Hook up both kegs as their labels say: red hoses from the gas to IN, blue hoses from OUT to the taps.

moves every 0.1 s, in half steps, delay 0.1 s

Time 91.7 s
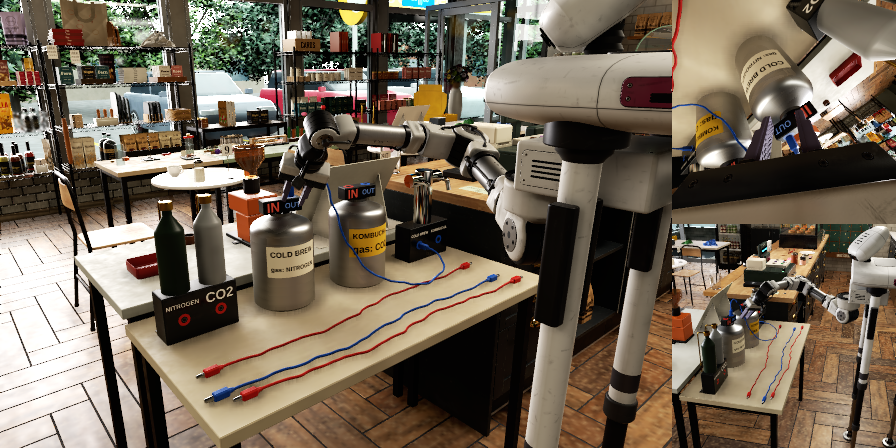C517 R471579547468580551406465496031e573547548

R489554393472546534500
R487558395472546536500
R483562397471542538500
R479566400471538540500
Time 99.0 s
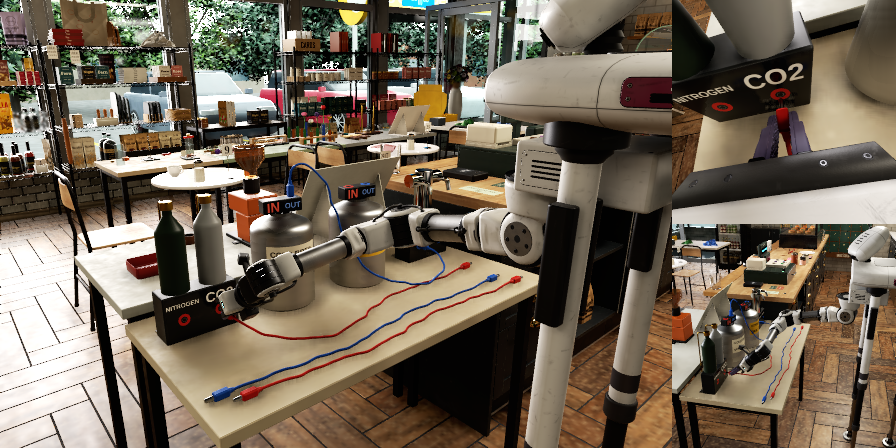C517 R431641532453564561579500561016e538590535

R489500513502500502500
hold
hold
R498500502500500500500
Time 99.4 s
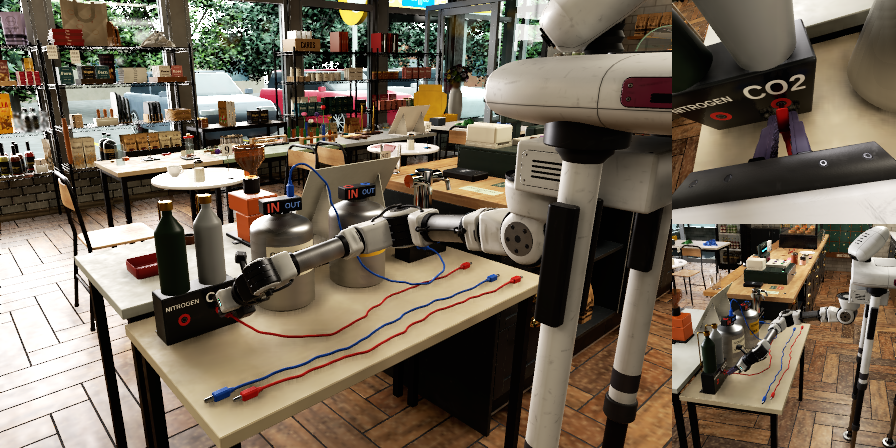C517 R429641534453564561579500561016e537590535

R496500504
R491500511
R485502519502500502500
R480502523504500502500e492494495
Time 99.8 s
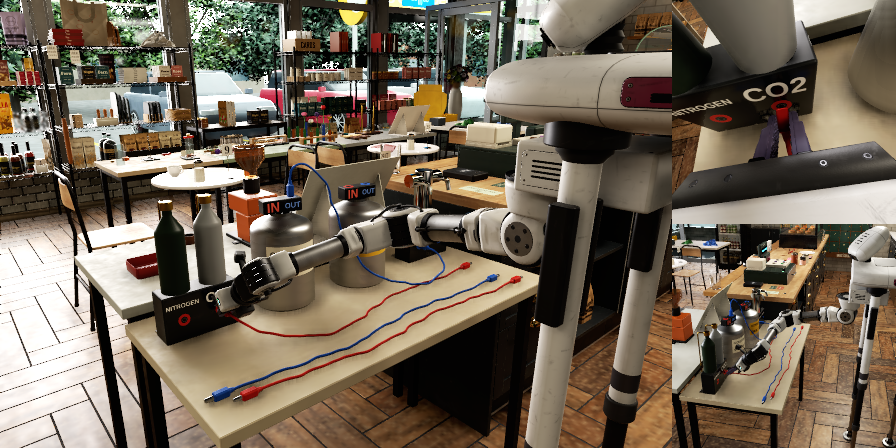C517 R428640535453564561579500561016e537590535

R478504527504500504500e492494495
R480504523
hold
hold
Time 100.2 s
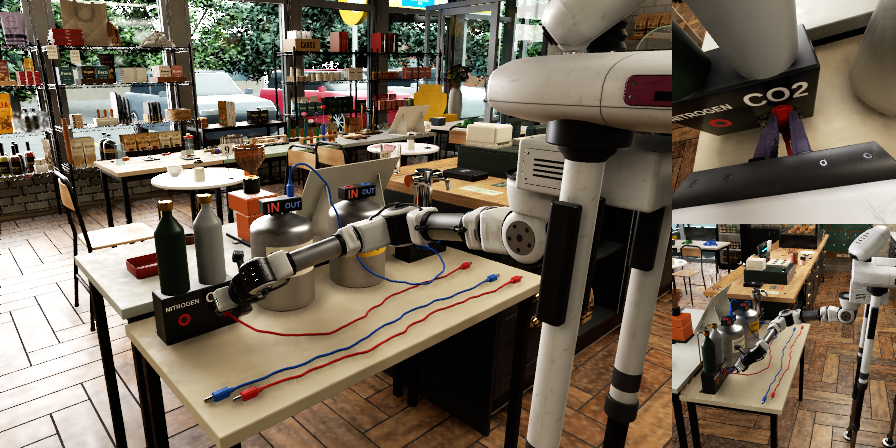C517 R428640536454564562580500560015e536589534

R480504527504498504500
R478504529e494486500
R483502521e496478502
R491502511502498502500e500478504
R498502504498498500500e502486504
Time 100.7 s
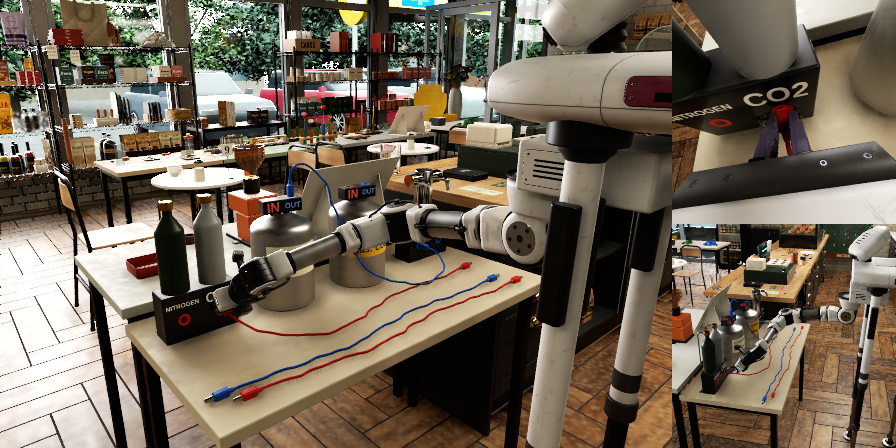C517 R428640536454564562580500560015e535585535

R504500496
R504500494
R504500494498498498500
R504500494498500498500
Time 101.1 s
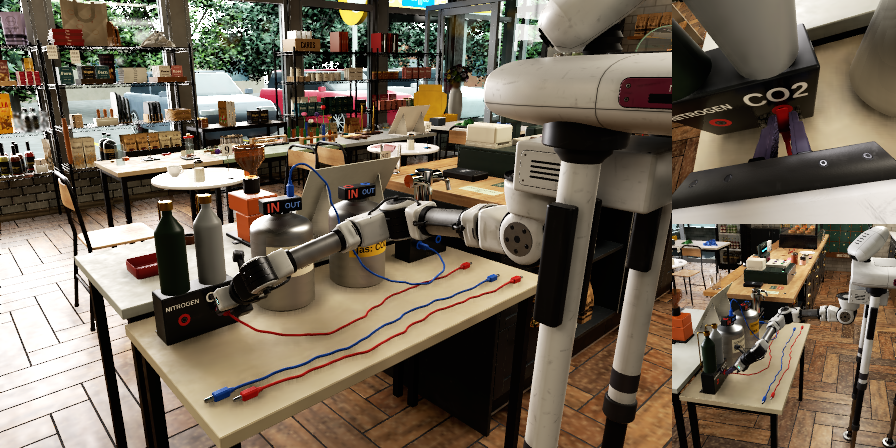C517 R428640536453564561579500561015e536585535

hold
R504500494498500500516
hold
hold
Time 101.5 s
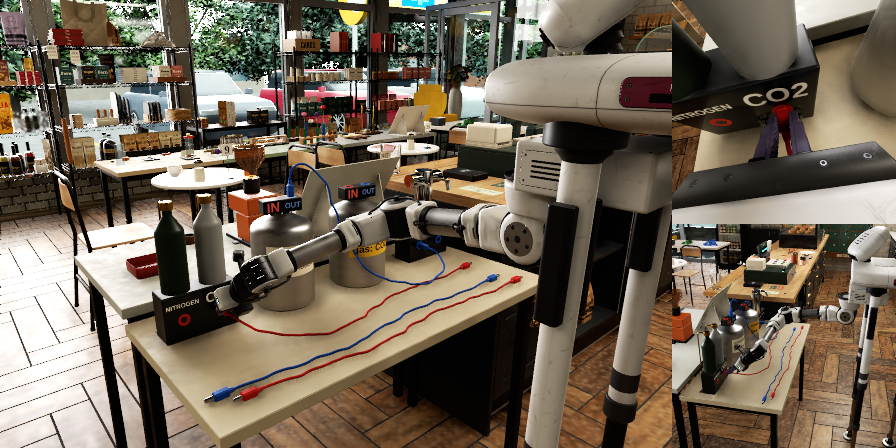C517 R428640536453564560579501561015e536585535

hold
hold
R500502500
R500500498
R507494492500500498500
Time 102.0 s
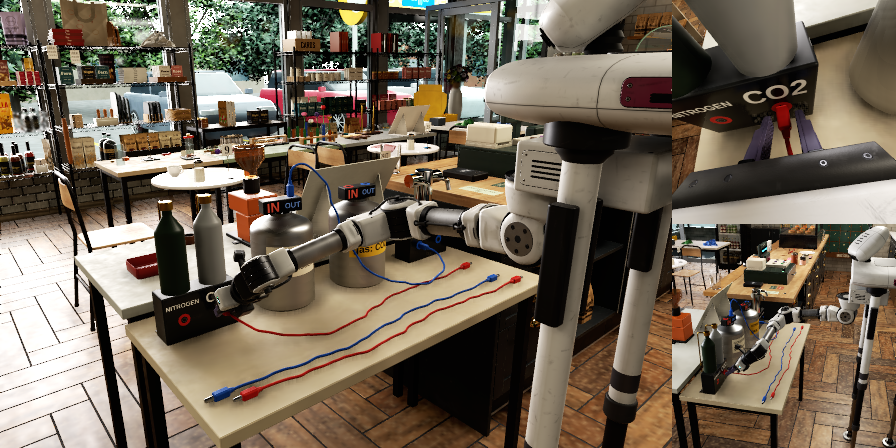C517 R428640535453565560579501561031e536585535

R517484485
R542468477503502492500
R568452470503504484500
R596438476504504470500
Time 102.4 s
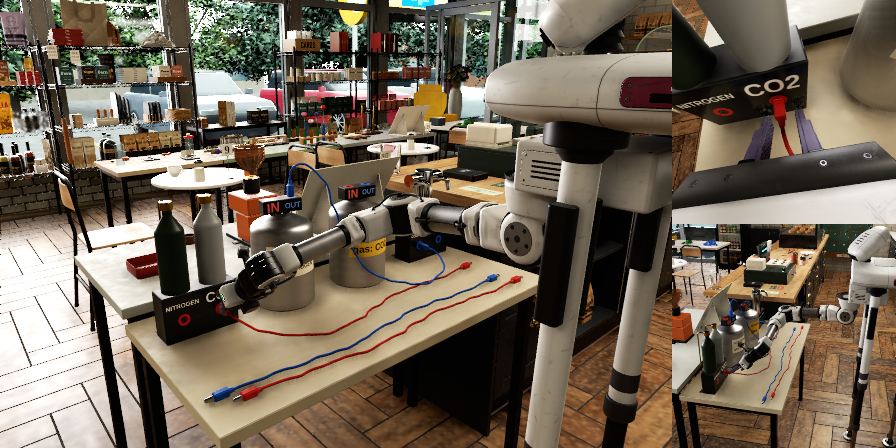C517 R436634530457567561580495560031e538581537

R615434488505504460500
R624434500501504454500
R628436508497502452500e550416525
R631440517493496451500e565388522
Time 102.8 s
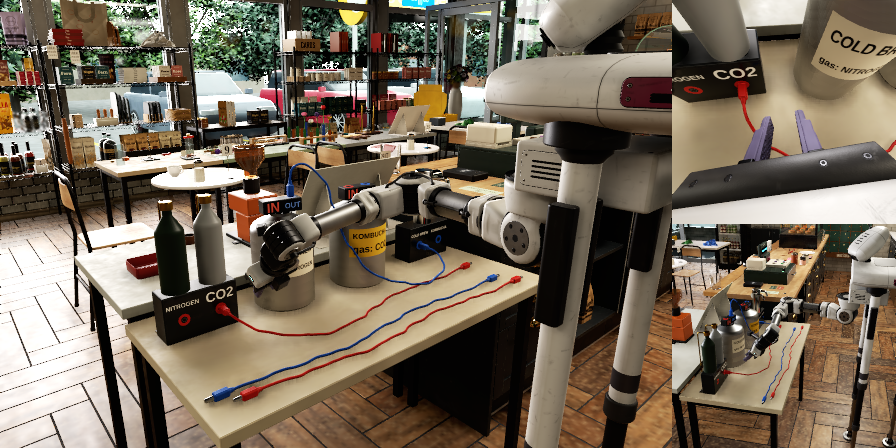C517 R461621529480576562575472559031e546567542

R635444523491492453500e577384517
R634450531489486455500e595414518
R632452537487482459500
R629456543487476461500
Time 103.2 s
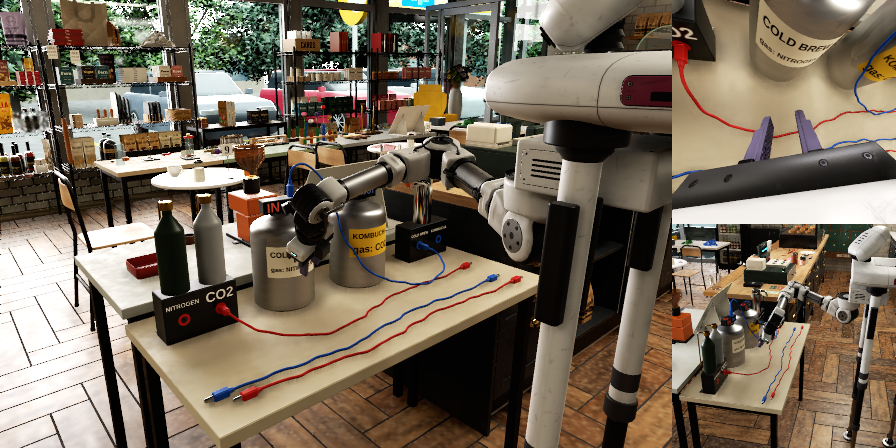C517 R488610534499583555558456568031e566548547

R627462549486470465500
R623468556488464467500
R620474564488460469500e643486491
R616480568490458471500e643498483
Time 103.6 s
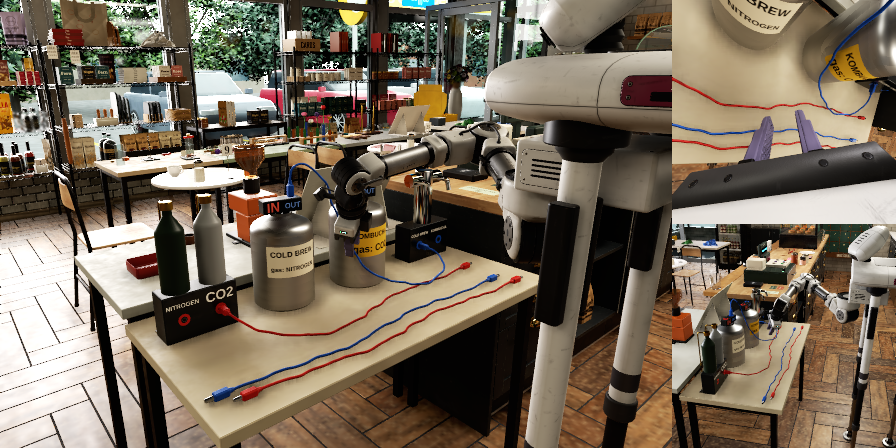C517 R511604543506587549532452582031e587543548

R611486572492456473500
R609492575496454474500
R607496579498452474500e623520460
R605502581498452474500e611530457
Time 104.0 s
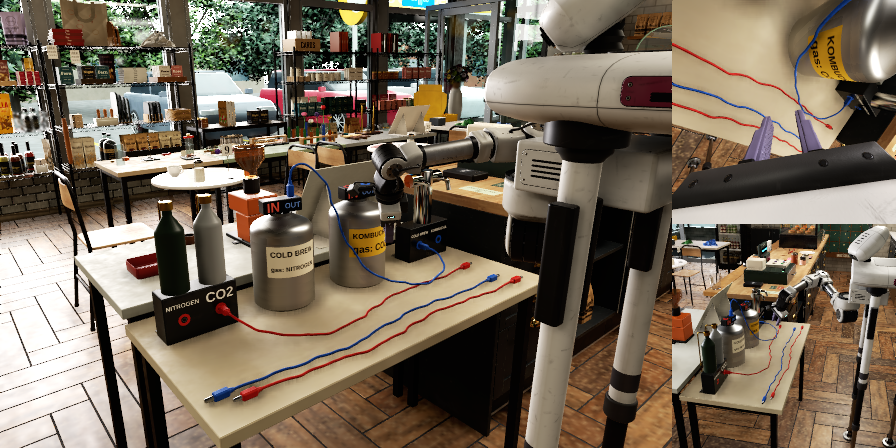C517 R538601560507589546490455589031e623545540

R603506585498454474500e599524452
R600512589500456472500
R600520591502458472500
R598530595502462472500
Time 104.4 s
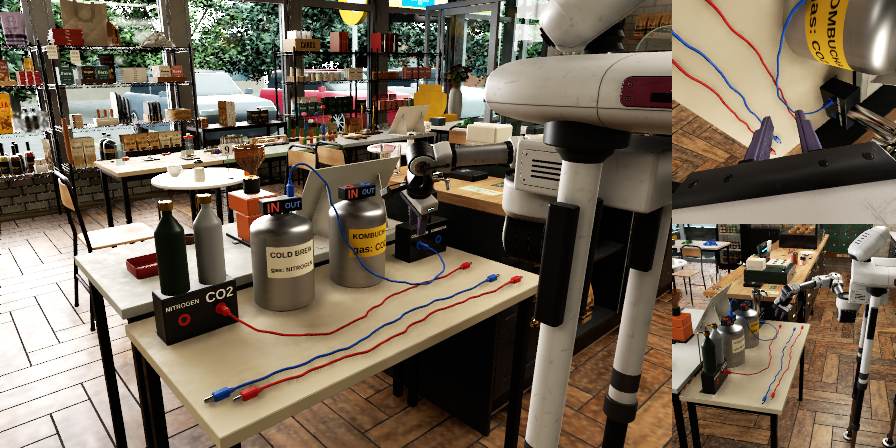C517 R559604578509588547455462580031e641548530

R596538597502468472500
R592548596502476470500
R588556596500484468500e506520502
R582566596500492468500e487524519
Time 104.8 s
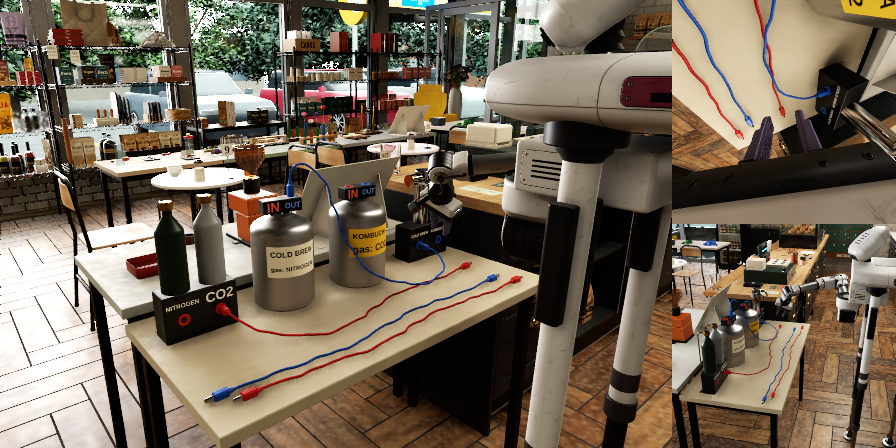C517 R579613598519585549434474570031e646551527

R578576595498500468500
R572586591498506468500
R564592586496510470500
R553592572494512474500
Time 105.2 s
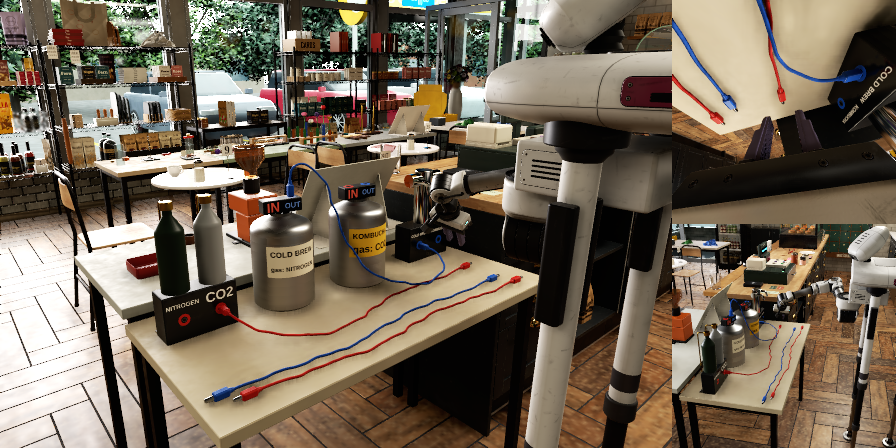C517 R596630617539580546432491573031e638558535

R542586557495512480500
R526564536497508488500
R513540519498504494500
R502518506
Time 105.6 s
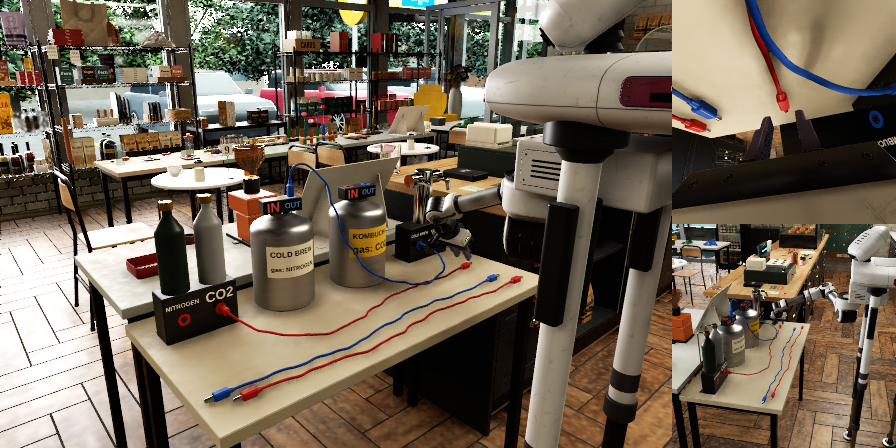C517 R603644626549577541436500577031e630566541

hold
R496502500
hold
hold
R500500500
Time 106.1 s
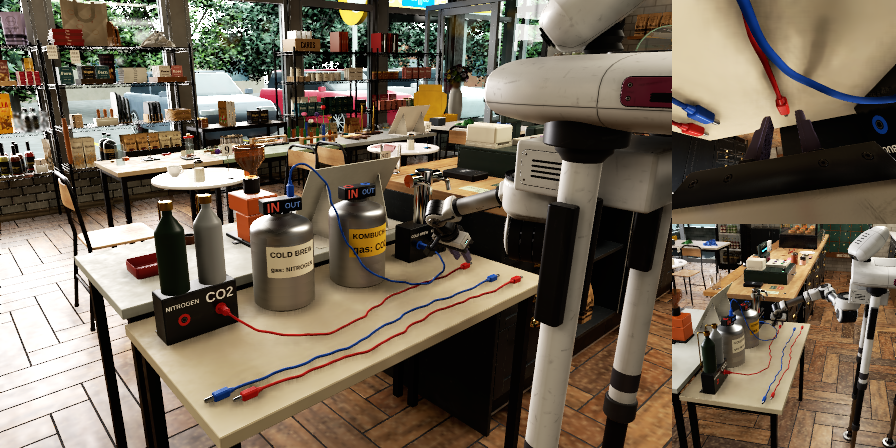C517 R602645626549577541436500577031e630567541

R502502502
R504508502500502500500
R508518507
R511528509500502500500
R513528511500502500500
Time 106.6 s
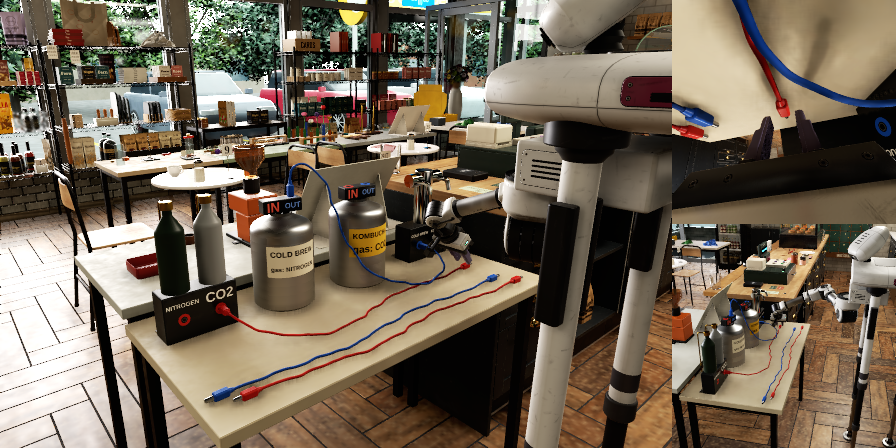C517 R604647627550577540437500578031e629569541

R509522509500502500500
R506514504
hold
hold
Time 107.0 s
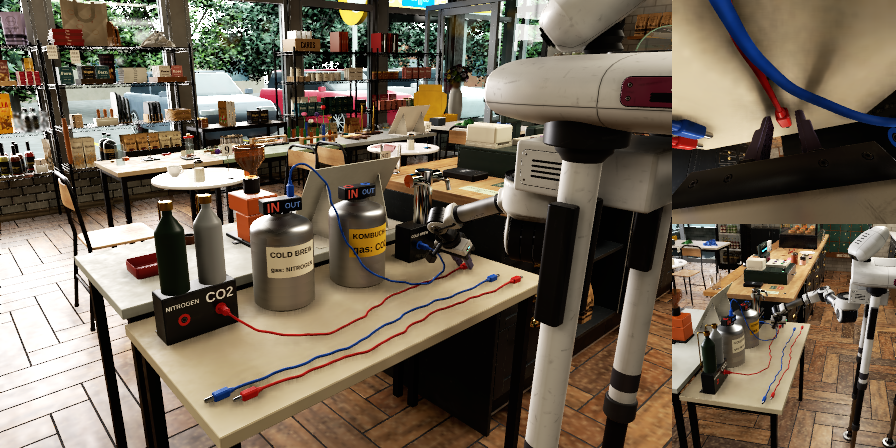C517 R605652628550577540438500578031e629571542

R500498500500502500468
hold
hold
hold
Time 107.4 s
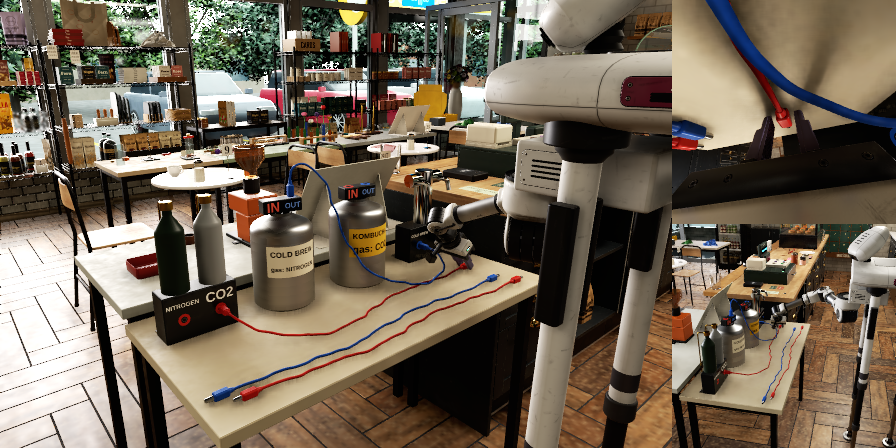C517 R605651628551577539438500579016e628571542

hold
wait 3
R496490498502498500500e506502498
R492474495504498502500
R483448489509498511500
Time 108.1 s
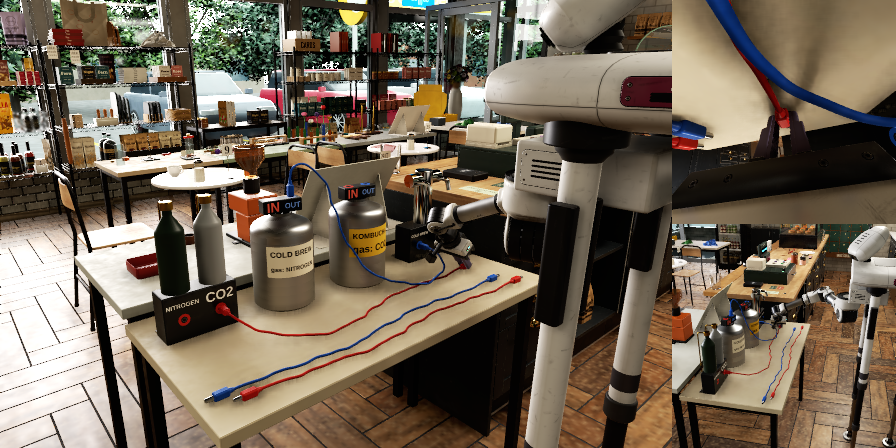C517 R605650628550577540438499578015e630571541

R473422484515498521500
R459404481520498535500
R449396479521498545500
R441392476518500553500
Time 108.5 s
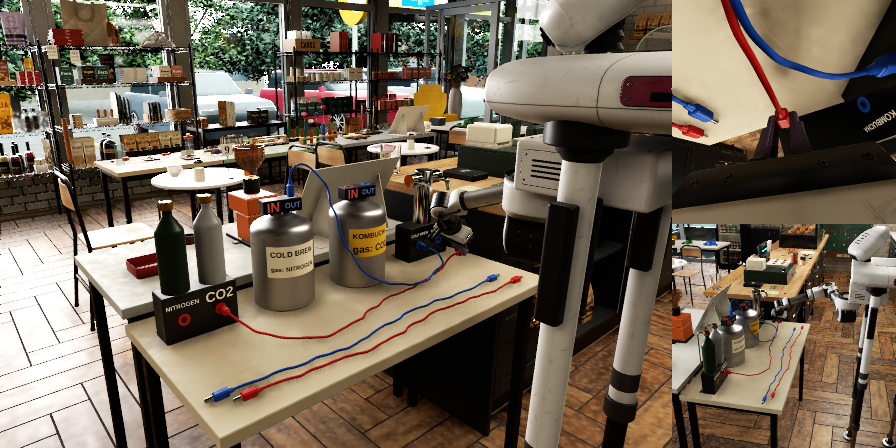C517 R598634624535579550439479576015e641562533

R435390476514500555500e555486452
R431390475508502555500e543494461
R428390473502504554500e528500474
R424390473499506552500
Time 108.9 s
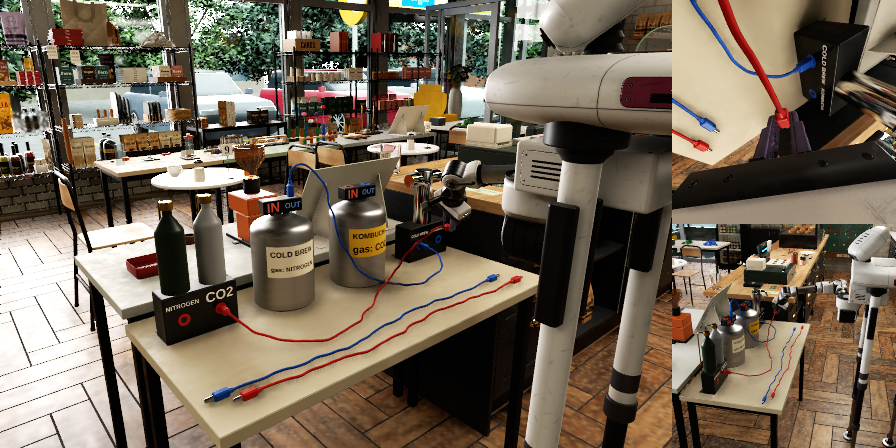C517 R584611619504582558453451573015e649559525

R420394475495508552500
R415398476489512549500
R411400478485514549500
R407404482483518547500
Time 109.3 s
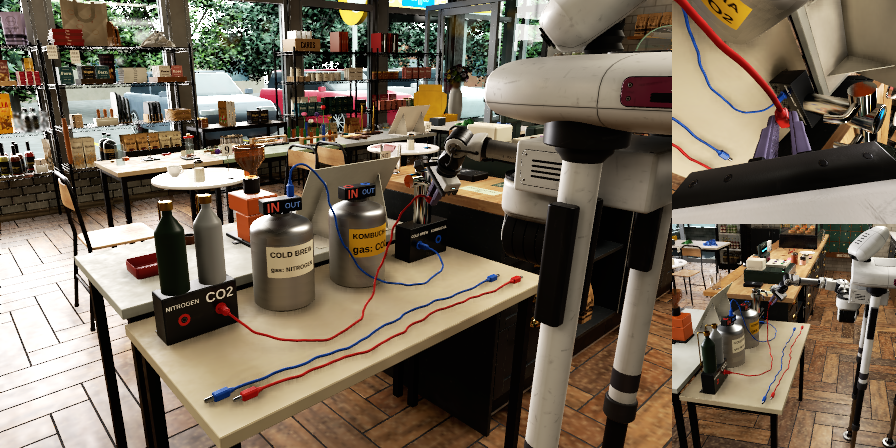C517 R567589614478581554479442578015e648558527

R405412486481522547500
R400422491481528547500
R398430497479530547500
R396440503477534545500
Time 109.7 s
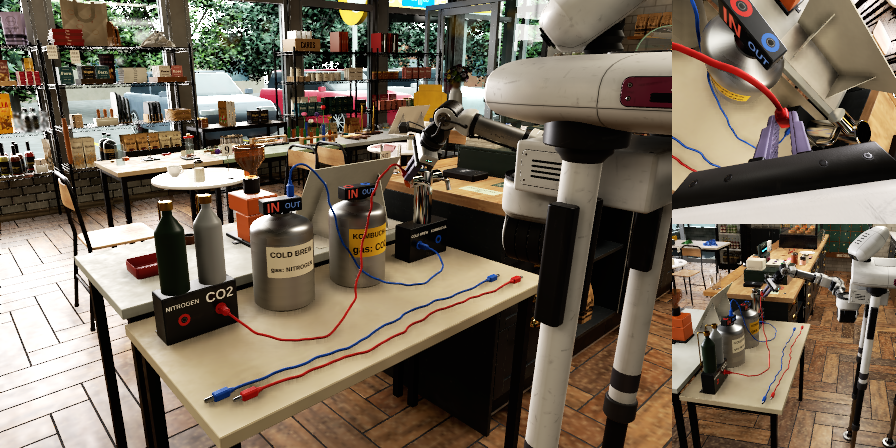C517 R546571611460577549512451586016e638555534

R393448505477536545500
R393458509477538545500
R397466511477538545500
R405482512477536543500
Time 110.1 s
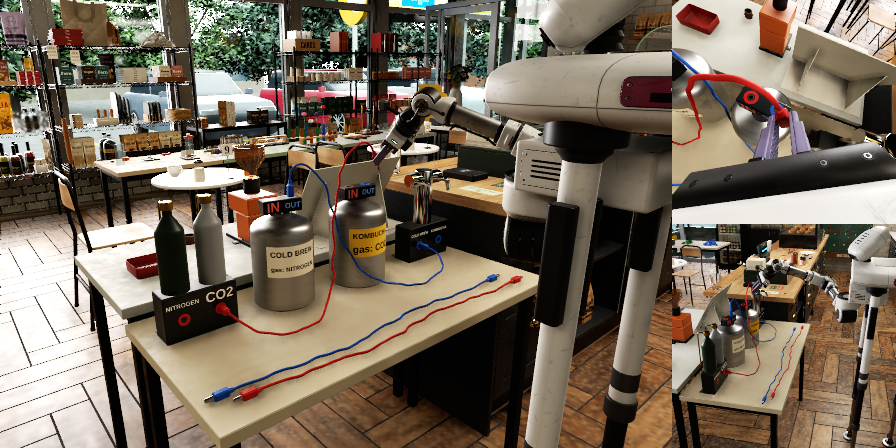C517 R524561613449571549547476585016e624553542

R417496511480532537500
R443506508486522525500
R470510506493512516500
R488508501
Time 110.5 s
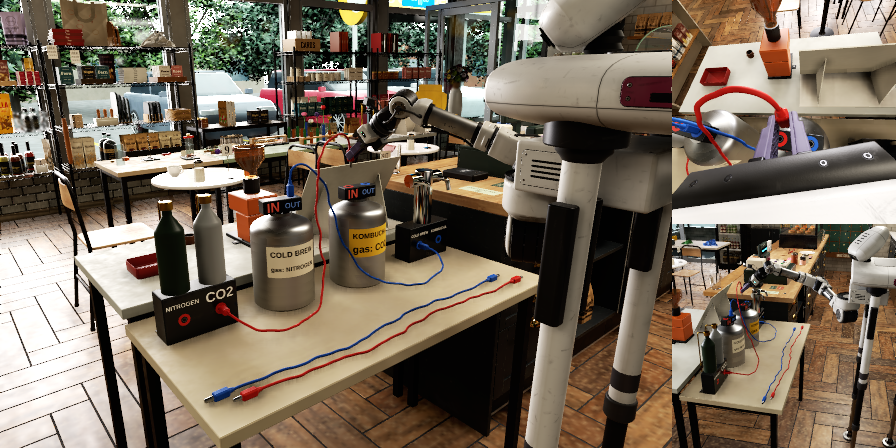C517 R509560615444565551566498575016e616555545

R496504500
R500500500500500500500
hold
R502502498
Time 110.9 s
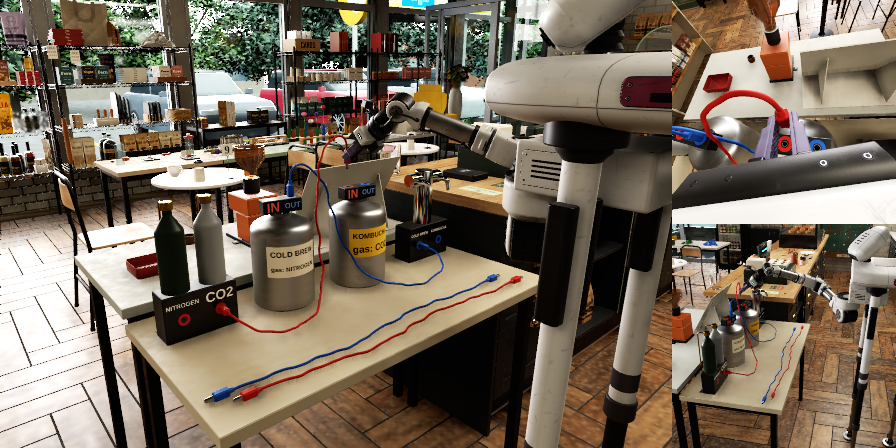C517 R508561615443564552567500574016e616555545

R503516486
R502534472
R502540470
R503538478
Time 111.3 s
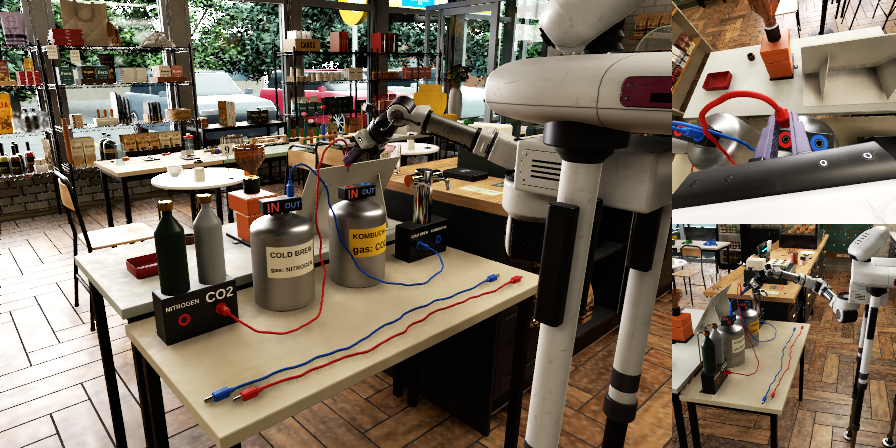C517 R509566612443564552567500574016e620558545

R503532488
R500528496
R500524500
R500526500498500500500
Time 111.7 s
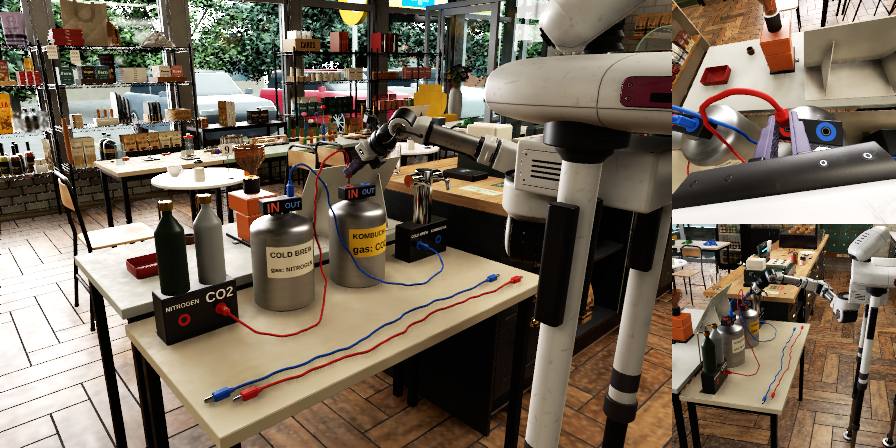C517 R509572610443564552567500574016e621561544

R498532502498500498500
R496538504496500496500
R494552506494500494500
R491554507492500493500
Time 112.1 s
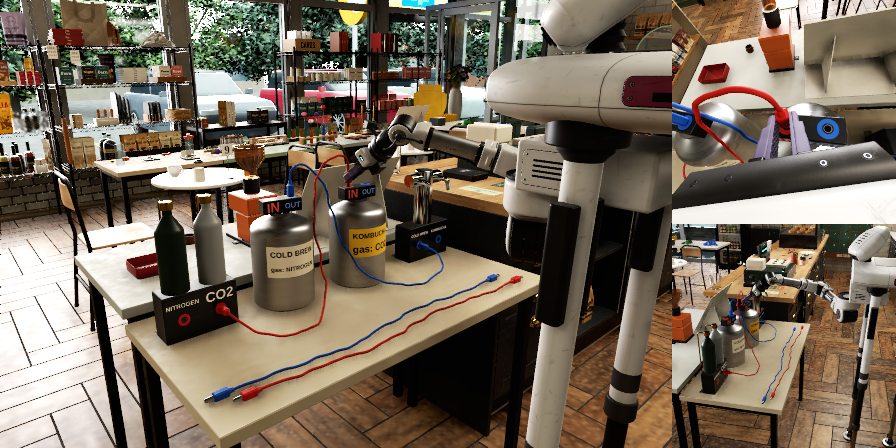C517 R509576610443564551567500574016e621562545

R491556507
hold
hold
hold
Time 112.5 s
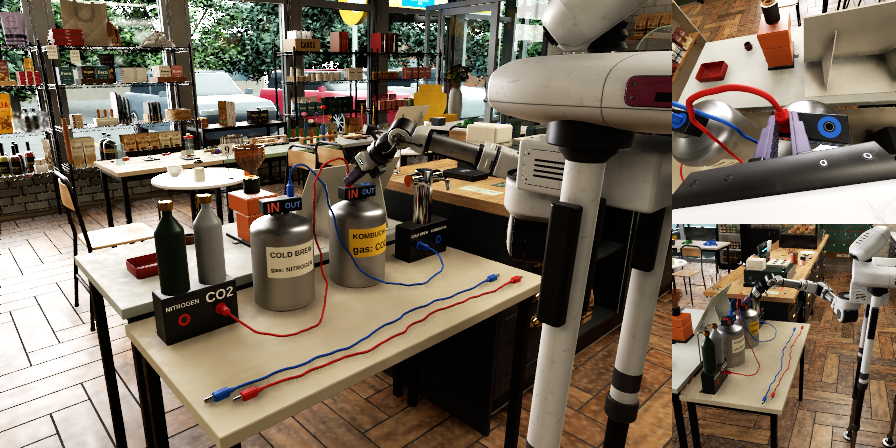C517 R509577610443564552567500574015e621563545

R491552507
R493554508491500491500
R496542506492500493500
R498526504494500496500
R500510502496500500500
R502496500500500502500
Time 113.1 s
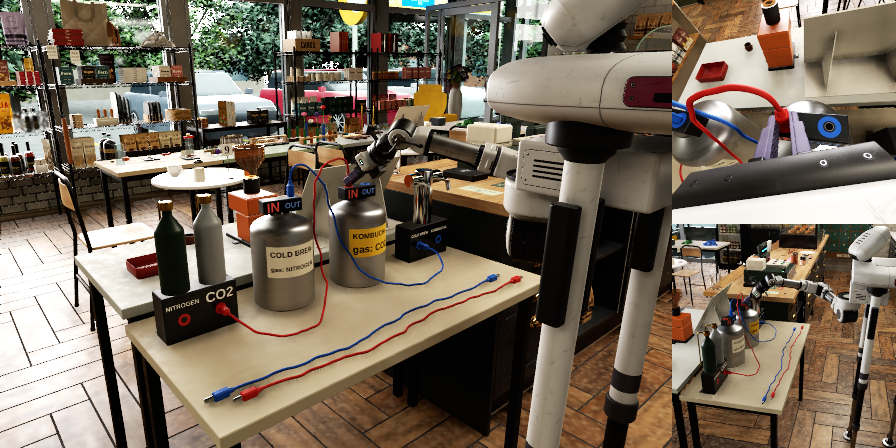C517 R509577610443564552567499574015e622563544

R502494500
hold
hold
R502494500500502500516
hold
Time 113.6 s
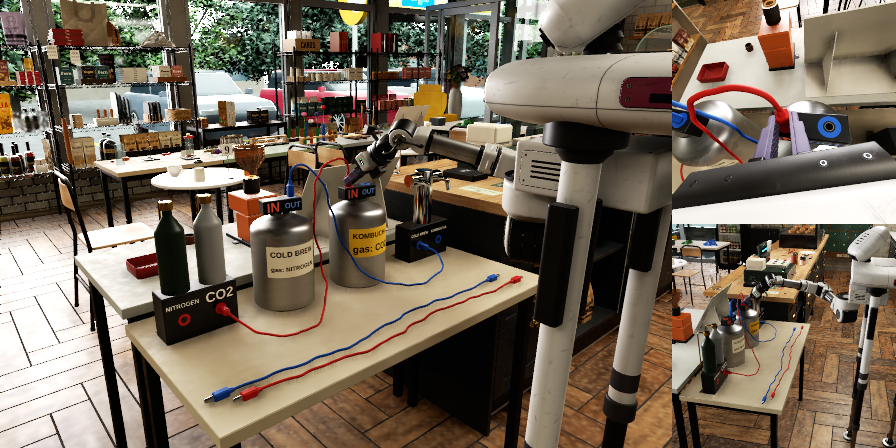C517 R509577610443564552567500574015e622563544

hold
hold
R500500498
hold
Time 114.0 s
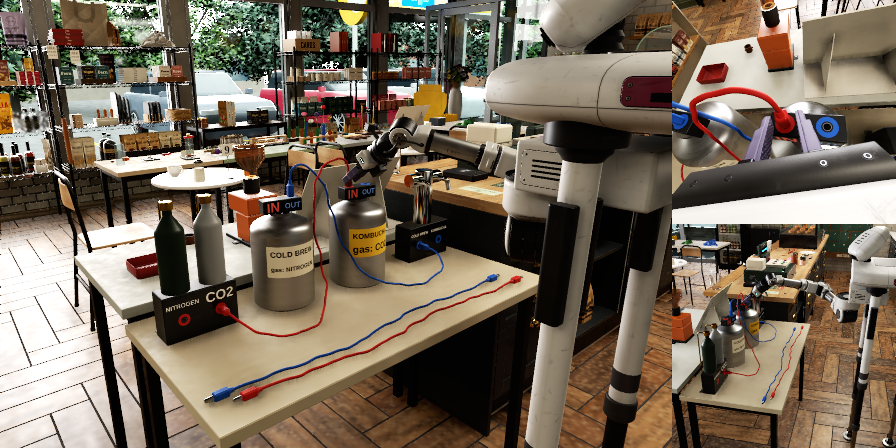C517 R510576610443564552567500574031e622563544

R502498496
R511492491
R529486482500506500500
R556484472498514498500
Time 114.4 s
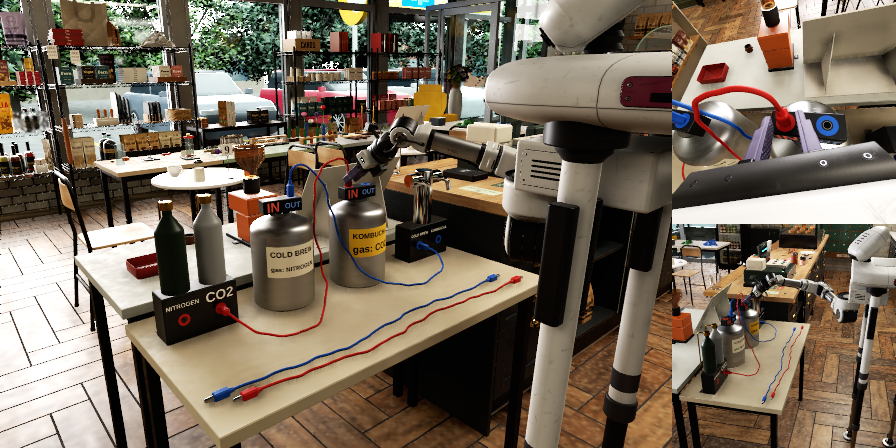C517 R511575608443564552568500574031e625562543

R582494467496526498500
R602512469492540497500
R612534473490550497500
R616548480490556495500
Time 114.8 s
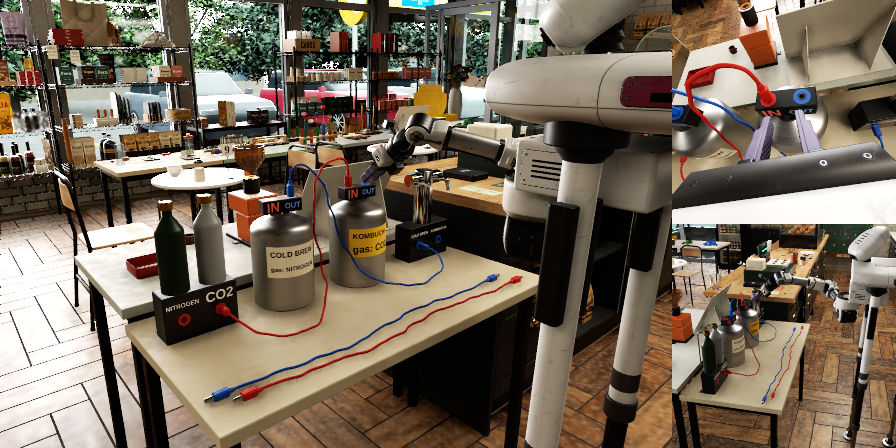C517 R529576602457566561582501557031e638559535

R615556482490558495500
R613560483490558497500
R613564485490558497500
R613568489492558497500
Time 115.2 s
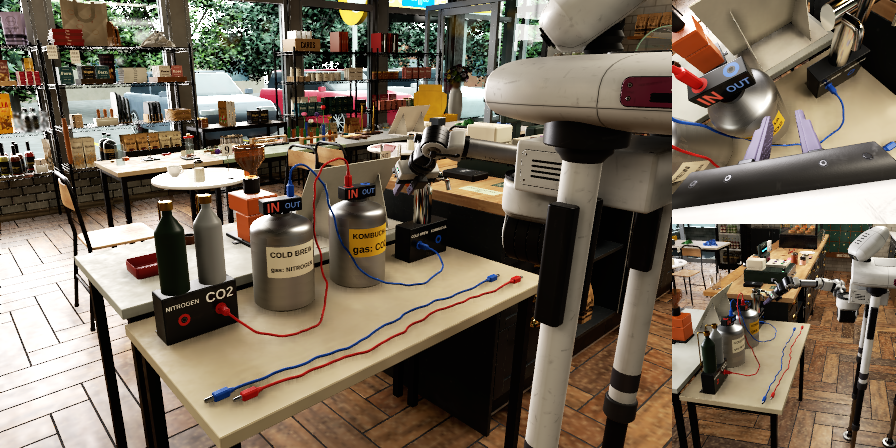C517 R553587597485571569598502519031e646559528

R613570493494556496500
R610574497496556496500
R608578501500556494500
R606584507503554490500
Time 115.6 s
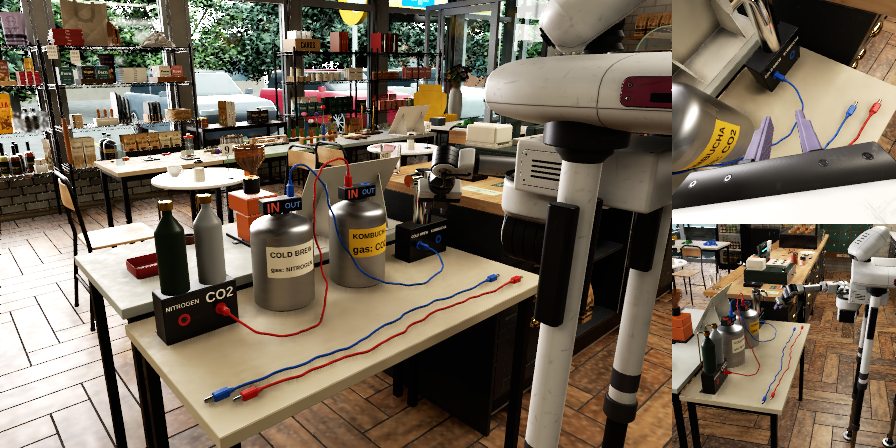C517 R576602596515573567598500478031e651563524

R604586511505552490500
R599586513507552492500
R594590510508552495500
R590592510508552497500e489512511
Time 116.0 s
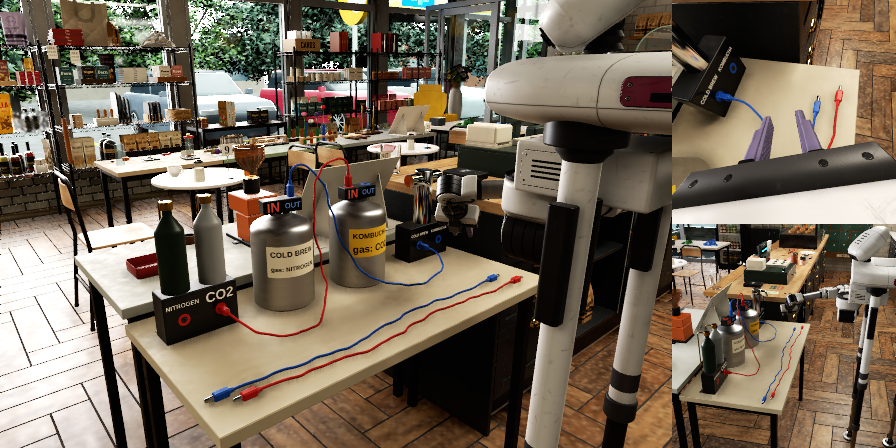C517 R598620598543569558582496444031e652571524

R582592509508546499500e485490515
R571584511508536499500e487498515
R550572507506526500500e491522507
R528550506502514500500
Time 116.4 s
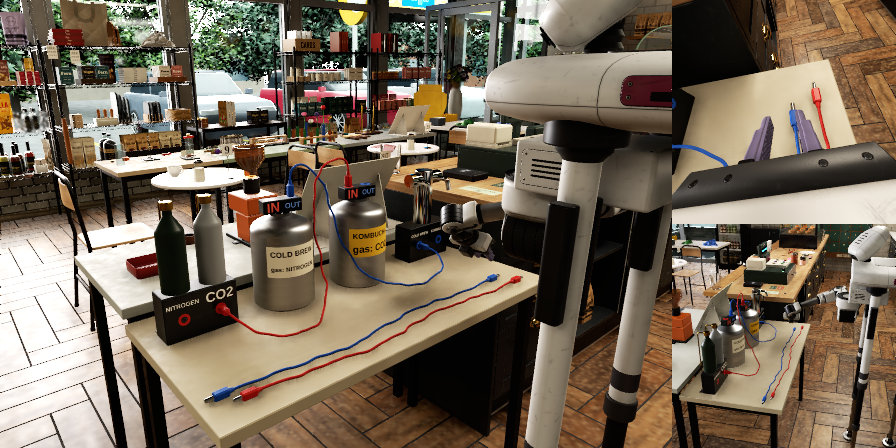C517 R614638600560564547562499421031e650572526

R512528503
R504510502
hold
hold
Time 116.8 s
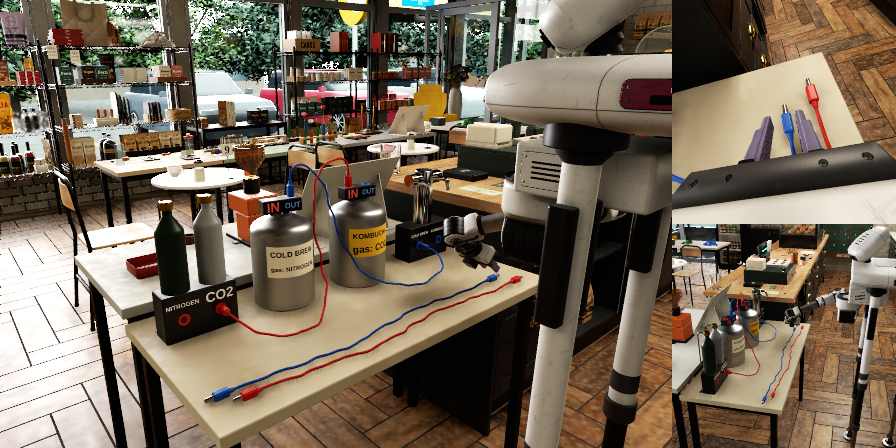C517 R617643601562564545559500419031e649574527

hold
R500500500
R500502500
R502510500
R504520500500498500500
R506530502500496500500
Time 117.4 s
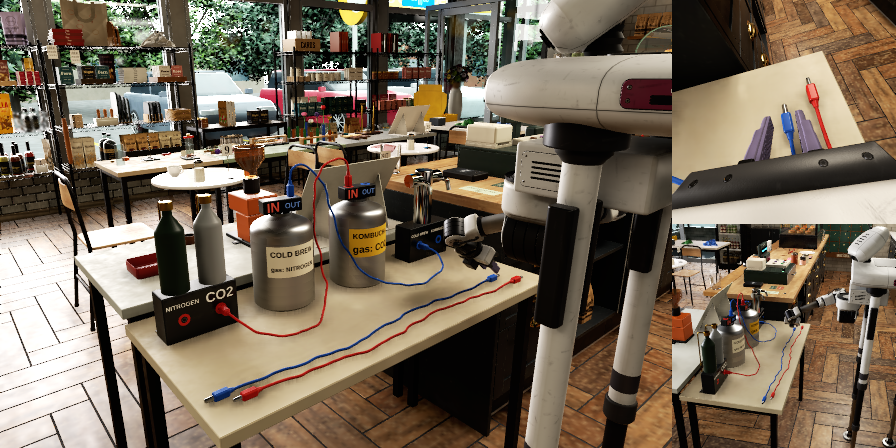C517 R617645601562564545559500419031e649575527

R508536503500496500500
R506530502
R504520504502498500500
R502510502
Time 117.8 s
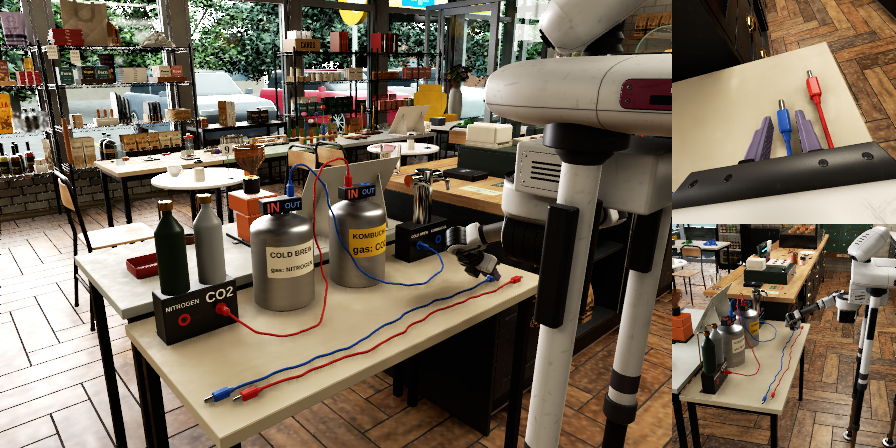C517 R618651601561564547561500420031e649578526

hold
hold
R500500500500500500468
hold
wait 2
